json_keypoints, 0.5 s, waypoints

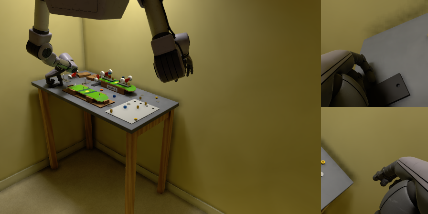R 306 -329 1006, 0 0 -100, 100 0 0, 96, tips 15 -12 123, 26 105 124, 5 106 125, -16 106 122, -40 102 103. L 304 533 778, 0 0 -100, 26 -97 0, 29, tips 15 -16 108, 24 -76 109, 5 -43 75, -11 -40 66, -27 -38 60. Base. Camera -792 -594 1348, 86 28 -43, 34 -94 8
{"right": {"points": [306.4, -329.3, 1125.9, 248.4, -329.3, 1005.9, 364.4, -329.3, 1006.0], "thumb": [15.0, -12.0, 123.1], "index": [25.9, 105.4, 124.4], "middle": [5.0, 106.3, 125.3], "ring": [-16.1, 106.2, 121.7], "little": [-39.7, 102.0, 103.2]}, "left": {"points": [303.8, 533.6, 898.0, 309.8, 510.0, 778.0, 297.2, 557.0, 778.0], "thumb": [15.4, -16.3, 108.1], "index": [23.6, -76.4, 109.3], "middle": [5.0, -43.4, 74.8], "ring": [-11.3, -39.9, 66.1], "little": [-27.1, -37.9, 59.8]}, "base": [0.0, 0.0, 0.000]}

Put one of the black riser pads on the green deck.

{"right": {"points": [306.4, -329.3, 1125.9, 248.5, -329.3, 1005.9, 364.5, -329.3, 1005.9]}, "left": {"points": [303.7, 534.6, 897.4, 308.3, 516.5, 777.4, 298.6, 552.5, 777.4], "thumb": [15.4, -23.3, 108.1], "index": [23.2, -67.2, 109.3], "middle": [5.0, -43.0, 74.5], "ring": [-11.2, -39.8, 65.4], "little": [-26.9, -38.0, 59.8]}, "base": [-0.1, 0.0, 0.000]}
